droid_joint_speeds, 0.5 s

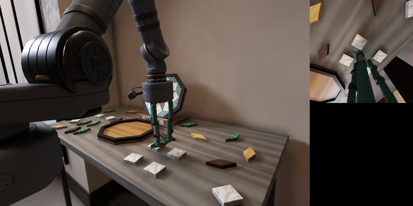R joints 37 -54 30 124 -9 30 21, 481 -8 69, 1 -1 -100, -20 -98 1, 41. Torso joints 769. Base. Camera 70 -389 317, 70 68 -21, 69 -72 -6

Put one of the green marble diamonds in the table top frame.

[-0.50, 0.09, 0.19, -0.46, -0.08, 0.31, 0.41, 0.70, 0.000, 0.000, 0.000, 0.000]
